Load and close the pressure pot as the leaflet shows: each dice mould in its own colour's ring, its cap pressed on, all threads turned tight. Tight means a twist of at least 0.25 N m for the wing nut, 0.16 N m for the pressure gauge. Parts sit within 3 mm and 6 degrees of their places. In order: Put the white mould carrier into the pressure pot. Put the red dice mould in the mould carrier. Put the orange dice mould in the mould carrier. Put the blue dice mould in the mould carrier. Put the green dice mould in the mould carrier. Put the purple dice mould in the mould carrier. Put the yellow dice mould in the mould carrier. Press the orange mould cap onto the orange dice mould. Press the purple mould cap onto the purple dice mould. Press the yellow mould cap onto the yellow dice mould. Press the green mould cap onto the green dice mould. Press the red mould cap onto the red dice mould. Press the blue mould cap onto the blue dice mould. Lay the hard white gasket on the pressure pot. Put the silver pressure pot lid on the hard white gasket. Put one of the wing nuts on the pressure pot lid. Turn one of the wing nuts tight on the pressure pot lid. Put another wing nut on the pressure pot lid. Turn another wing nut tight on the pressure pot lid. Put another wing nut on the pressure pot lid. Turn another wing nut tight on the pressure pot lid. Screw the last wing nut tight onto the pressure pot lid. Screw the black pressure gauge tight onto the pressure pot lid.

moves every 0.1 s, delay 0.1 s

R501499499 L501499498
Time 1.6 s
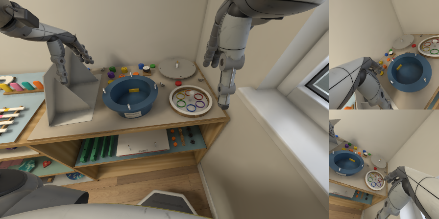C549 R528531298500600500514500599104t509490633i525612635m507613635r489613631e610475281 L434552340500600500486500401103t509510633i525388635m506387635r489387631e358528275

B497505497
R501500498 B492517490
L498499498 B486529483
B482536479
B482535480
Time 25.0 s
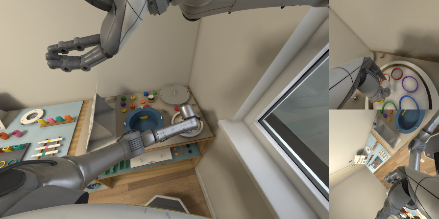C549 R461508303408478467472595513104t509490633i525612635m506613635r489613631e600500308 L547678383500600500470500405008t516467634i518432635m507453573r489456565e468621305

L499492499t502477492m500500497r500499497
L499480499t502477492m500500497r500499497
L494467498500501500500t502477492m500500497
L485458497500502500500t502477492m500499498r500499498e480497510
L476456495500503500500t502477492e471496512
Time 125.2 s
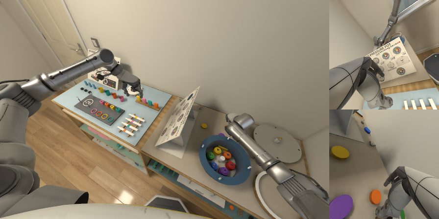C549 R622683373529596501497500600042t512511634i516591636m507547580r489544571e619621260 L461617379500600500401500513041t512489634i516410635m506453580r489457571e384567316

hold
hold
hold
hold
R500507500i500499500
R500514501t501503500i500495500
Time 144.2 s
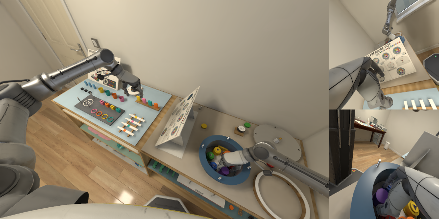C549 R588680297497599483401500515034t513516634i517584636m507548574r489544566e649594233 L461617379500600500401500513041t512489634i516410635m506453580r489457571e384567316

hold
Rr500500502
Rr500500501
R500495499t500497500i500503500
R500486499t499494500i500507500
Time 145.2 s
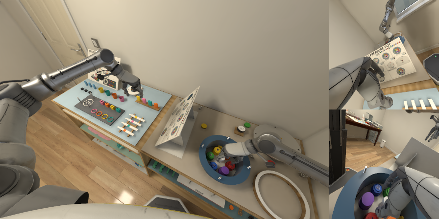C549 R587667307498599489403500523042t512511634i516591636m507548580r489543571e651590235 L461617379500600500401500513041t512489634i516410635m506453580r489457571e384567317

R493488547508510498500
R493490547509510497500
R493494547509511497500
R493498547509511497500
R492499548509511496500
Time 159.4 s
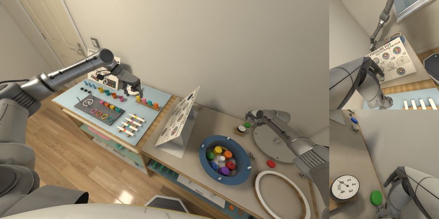C549 R661684379516599503484500599037t513514634i516588636m507547580r489543571e629600277 L461616379500600500401500513041t512489634i516409635m506453580r489457571e384567316

hold
R499499499
hold
hold
hold
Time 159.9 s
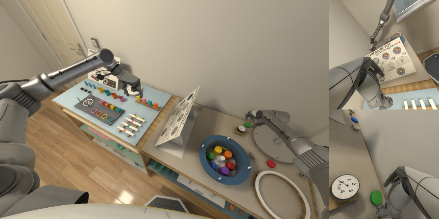C549 R661684380517599503483500599037t513514634i516588636m507547580r489543571e629600278 L461616379500600500401500513041t512489634i516410635m506453580r489457571e384567316

hold
hold
R499497497
hold
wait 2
R498506499t501504500i500497500
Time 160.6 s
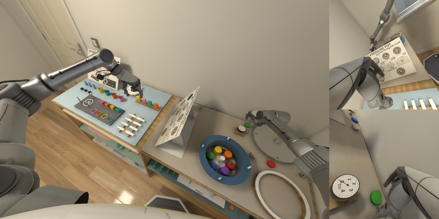C549 R661683379517599503484500599037t513514634i516588636m507547580r489543571e629600277 L461616379500600500401500513041t512489634i516410635m506453580r489457571e384567316

R499514499t501507500i500493500
R499515499t502510501i500490500
R499512499t501509501i500489500
R499505498t501508500i500494500
Rt500499499i500498499
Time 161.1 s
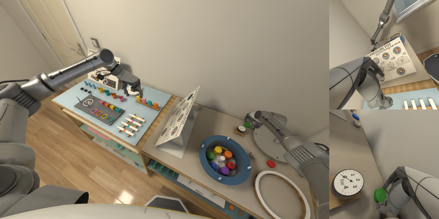C549 R661690380517599503483500599024t514523635i516578636m507547580r489543571e624601283 L461616379500600500401500513041t512489634i516410635m506453580r489457571e384567316

Rt500508498i501491498m500500498r500500499
Rt501517496i503481495m500500496r500500497
Rt502524494i503476494
Rt502523494i503478494m500500497r500500497
Rt502525493i503477493m500500497r500500497
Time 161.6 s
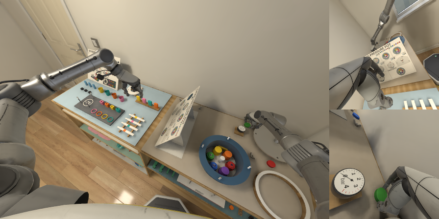C549 R661690380517599503483500599021t514524634i517574635m507547577r489543568e623601283 L461616379500600500401500513041t512489634i516410635m506453580r489457571e384567316

Rt502524494m500500497r500500497
Rt502523494m500500497r500501497
Rt502523494m500500497r500501497
R498491497t502523494m500500497r500501497
R496478496t502523494m500500497
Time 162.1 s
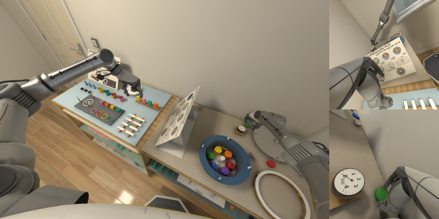C549 R661690380517599503483500599019t515526634i517574635m507547572r489544563e623601283 L461616379500600500401500513041t512489634i516409635m506453580r489457571e384567316

R488469490500502500500t502523494m500501497r500501498
R474468480500506500500t502522494
R463471473500508500500t502522494i503477493r500502499
R458475471501509501500t502522494
R457478472501509501500t502522494
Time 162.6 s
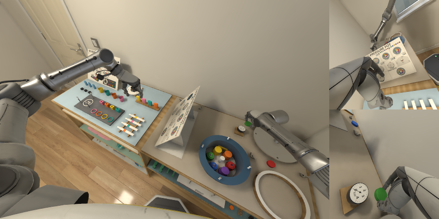C549 R651677372518598501491501600019t515526634i517574635m507548568r489546560e636603262 L461616379500600500401500513041t512489634i516409635m506453580r489457571e383567316

R457480472500509501500t502523494
R458480472499509501500t502523494
R458481471499509500500t502523494
R457481470499510500500t502523494
R458480470500510500500t502523494
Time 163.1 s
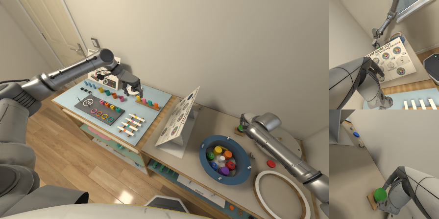C549 R629665357518598499508499600019t515526634i517574635m507548568r489547560e636611245 L461616379500600500401500513041t512489634i516410635m506453580r489457571e384567316

R457481470499509500500t502523494
R457482470499509500500t502523494
R456486470499509501500t502523494e484516499
R456495470498510501500t502523494
R456504469498510500500t502523494
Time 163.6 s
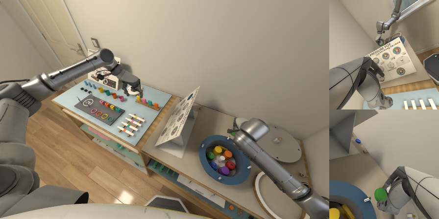C549 R606655341517599497526498597019t515526634i517574635m507548568r489547560e629619239 L461616379500600500401500513041t512489634i516409635m506453580r489457571e384567316

R455510469499510500500t502523494
R456513470499509500500t502523494
R457515470499509500500t502523494
R461513473499508500500t502523494e469518496
R470510479499507500500t502523494
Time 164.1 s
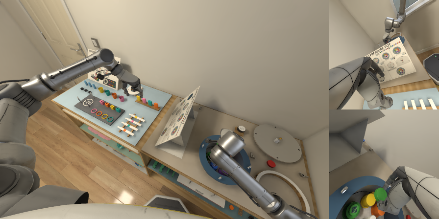C549 R583660325515599494544499590019t515526634i517574635m507548568r489547560e613632234 L461616379500600500401500513041t512489634i516409635m506453580r489457571e384567316

R482507487499504500500t502523494
Rt502523494
R499501498499500500500t502523494
Rt502523494
Rt502523494
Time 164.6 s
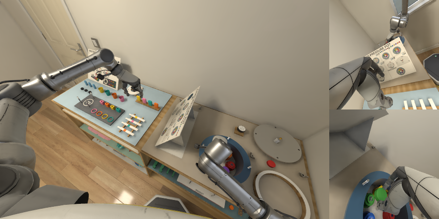C549 R574663319515599492549499587019t515526634i517574635m507548568r489547560e606636232 L461616379500600500401500513041t512489634i516409635m506453580r489457571e384567317

Rt502523494
Rt502523494
Rt502523494
Rt502523494
Rt502523494
Rt502523494
Rt502523494
Rt502523494
R502500500t502523494
R502501500t502523494
Rt502523494
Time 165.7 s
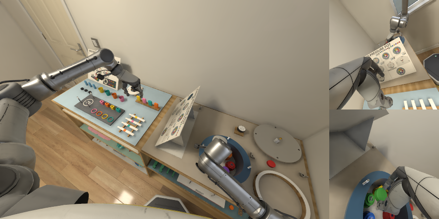C549 R574664319515598492549500587019t515526634i517574635m507548568r489547560e606636233 L461616379500600500401500513041t512489634i516410635m506453580r489457571e384567316

Rt502523494
Rt502523494
R500500499t502523494
R502510499t502523494
R503521499t502523494
R503528499t502523494
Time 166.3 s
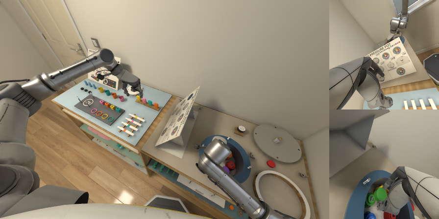C549 R575667319515598491549500587019t515526634i517574635m507548568r489547560e606636232 L461616379500600500401500513041t512489634i516410635m506453580r489457571e384567316

R502529499t502523494e501500494
R501523498t502523494e501499496
R501515498t502523494e500500498
R500510499t502523494
R500508499t502523494
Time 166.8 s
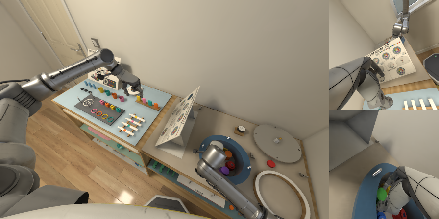C549 R575680319515598492549500587021t514525634i517574635m507548568r489547560e606637228 L461616379500600500401500513041t512489634i516409635m506453580r489457571e384567317

R500506499t502523494
Rt502524494
Rt502524494i503477493
Rt502524493
Rt502524493
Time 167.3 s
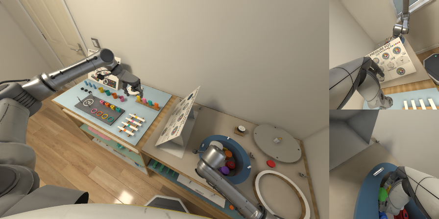C549 R575680320515599492549499587022t514523634i516574635m507548568r489547560e606637229 L461616380500600500401500513041t512489634i516409635m506453580r489457571e385567317

Rt502525493
R501500499t502525494
Rt502525494
Rt502525494
Rt502525493
R501499499t502526493
Rt502526493
Rt502526493
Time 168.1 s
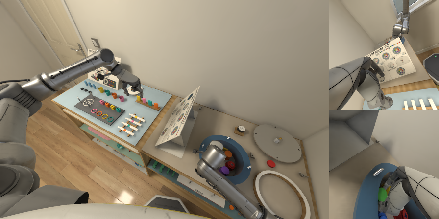C549 R575680319515599492549500587022t514523634i516574635m507548568r489547560e606637229 L461616380500600500401500513041t512489634i516409635m506453580r489457571e384567317

R500500499t502525494
Rt502525493
Rt501513498i501488498
Rt500501500i500499500
Rt500499500i500501500
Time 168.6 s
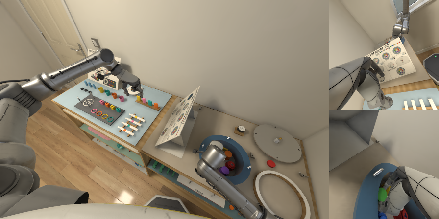C549 R575680319515598492549500587023t514523634i516574635m507548568r489547560e605637229 L461616379500600500401500513041t512489634i516409635m506453580r489457571e384567317

hold
Rt500500499
Rt500499500i500501500
Rt499496500i500505500m500500501
Rt499495500i500508500m500499506r500498505
Rt500497500
Rt500501500i500503500m500500507r500499506
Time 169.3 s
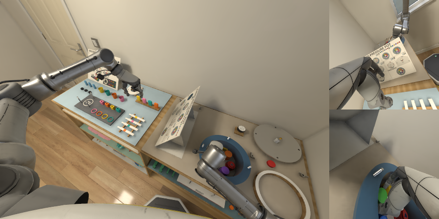C549 R575680319515598492549500587031t513517634i516581635m507548570r489546562e605637228 L461616379500600500401500513041t512489634i516410635m506453580r489457571e384567317

Rm500500506r500499506
Rm500500505
Rr500499503
hold
hold
R501489498t499496500i500504500
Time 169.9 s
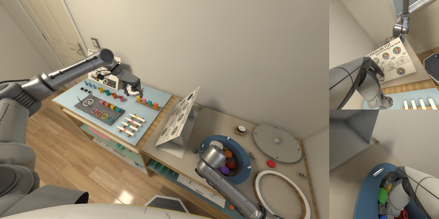C549 R575680319515598492549500587032t513518634i516584635m507547580r489544571e605637228 L461616379500600500401500513041t512489634i516410635m506453580r489457571e384567317

R500476499t499493500i501507500m500500501
R499463504501500502500
R498456510502500504500i500503500e502498520
R495456520504500506500e500498527
R494462529505500509500e496498530
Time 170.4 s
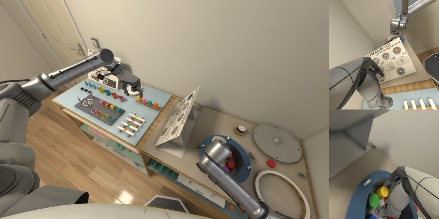C549 R574663323511599494549499587042t512511634i516591635m507547580r489544571e606636236 L461616379500600500401500513041t512489634i516410635m506453580r489457571e384567317

R494471527504500508500
R496479518503500506500
R498488508
R500495501501500501500
hold
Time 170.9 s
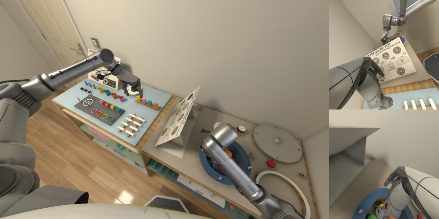C549 R571652333500600499549500587042t512511634i516591635m507547580r489544571e604636243 L461616379500600500401500513041t512489634i516409635m506453580r489457571e384567316

hold
hold
B500500495
B500500487
B500500478
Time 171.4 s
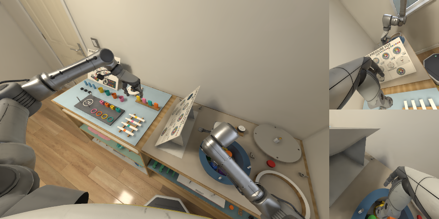C549 R571651333500600500549500587042t512511634i516591635m507547580r489544571e604636243 L461616379500600500401500513041t512489634i516410635m506453580r489457571e384567316

B500500469
R502500499 B500500460
B500499452
B500499444
B500500438
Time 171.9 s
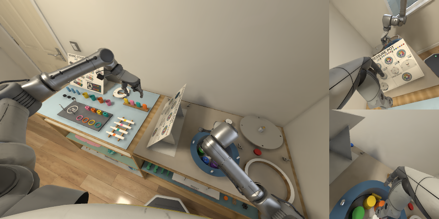C549 R572651333500600500549500587042t512511634i516591635m507547580r489544571e604636243 L462616379500600500401500513041t512489634i516410635m506453580r489457571e385567316

B500500432
B500500428
B500499424
B500499422
B500500420
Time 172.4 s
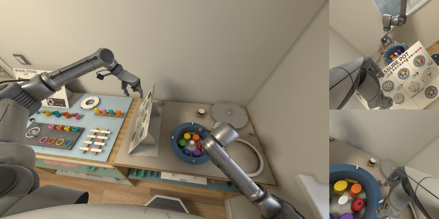C549 R571651333500600500549500587042t512511634i516591635m507547580r489544571e604636243 L461616379500600500401500513041t512489634i516410635m506453580r489457571e385567316

B500500419
B500499420
B500499422
B500500425
B500500429
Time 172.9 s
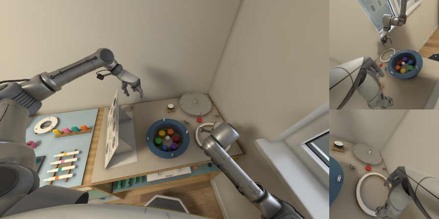C549 R571651333500600500549500587042t512511634i516591635m507547580r489544571e604636243 L461616379500600500401500513041t512489634i516410635m506453580r489457571e384567316

B500499434
B500499440
B500500447
B500500455
B500500463
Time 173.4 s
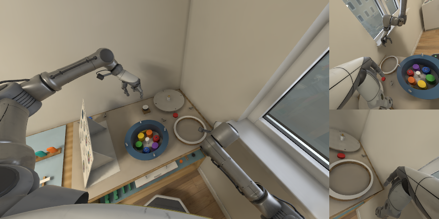C549 R571652333500600500549500587042t512511634i516591635m507547580r489544571e604636241 L461616379500600500401500513041t512489634i516409635m506453580r489457571e385567318

B500500472
B500500481
B500500490
hold
hold
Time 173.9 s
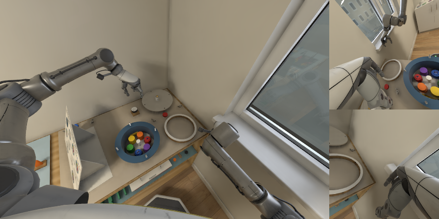C549 R571652333500600500549500587042t512511634i516591635m507547580r489544571e604636243 L461616379500600500401500513041t512489634i516409635m506453580r489457571e384567316

L501501499
L508510502501498500500
L516521506503496500500
L524532510505494500500
L528540513506493500500
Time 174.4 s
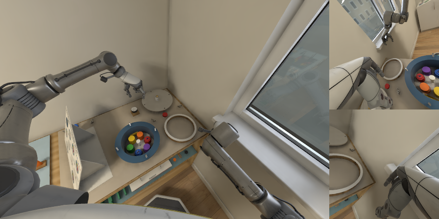C549 R571651333500600500549500587042t512511634i516591635m507547580r489544571e604636243 L465621381500600502401500510041t512489634i516409635m506453580r489457571e386570317

L530542513506492500500
L530542513506492500500
L530543512507492500500
L530543513507492500500
L530542513507493500500
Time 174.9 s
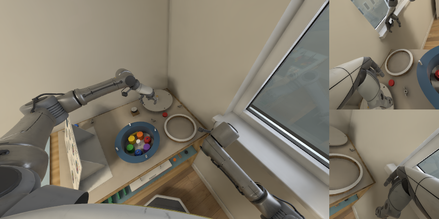C549 R571651333500600500549500587042t512511634i516591635m507547580r489544571e604636243 L480644389499599511400499496041t512489634i516410635m506453580r489457571e398585320

L530543513507493500500
L530543513507492501500
L530543513507492501500
L530542513507492501500
L529541512507492501500
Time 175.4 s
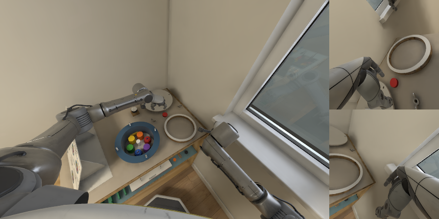C549 R571652333500600500549500587042t512511634i516591635m507547580r489544571e604636243 L496668398496598520402499482041t512489634i516409635m506453580r489457571e417600321

L524533509506494501500
L517523506505496501500
L508511503
L502503500502499500500
hold
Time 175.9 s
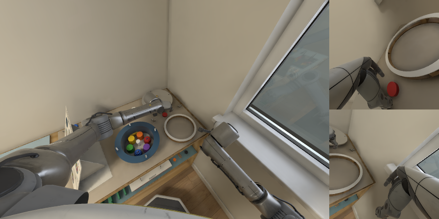C549 R571652333500600500549500587042t512511634i516591635m507547580r489544571e603636243 L506683403492596527404499473041t512489634i516409635m506453580r489457571e433609319

hold
hold
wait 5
L499499499
hold
L499499499
